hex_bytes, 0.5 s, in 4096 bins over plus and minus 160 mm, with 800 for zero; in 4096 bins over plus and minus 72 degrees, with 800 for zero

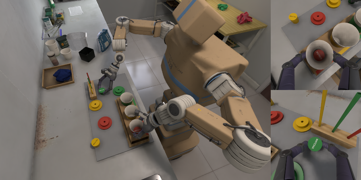R -214 729 606, -51 71 -49, -70 0 72, 35, tips 0 -29 146, 0 23 146. L 7 679 315, -49 86 14, 28 1 96, 59, tips 0 48 146, 0 -28 146. Base. Camera 1614, 0 77 64, 100 0 0

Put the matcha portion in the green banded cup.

98573963B8158007ECD5B8008008008008008007F980281180080080074D8008917FE80074D81E800800800
